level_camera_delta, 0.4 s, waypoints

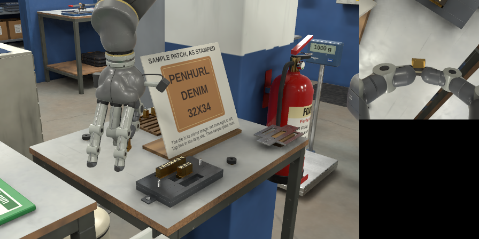R -116 358 817, 2 100 8, -28 8 -96, 6, tips 0 -17 159, 30 108 169, 0 13 161, -30 108 169. Base. Camera 446, 0 35 94, 100 -1 0

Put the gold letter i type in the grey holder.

R553493472503444499494t500502498i500500500m500495498r500500500 B500500500
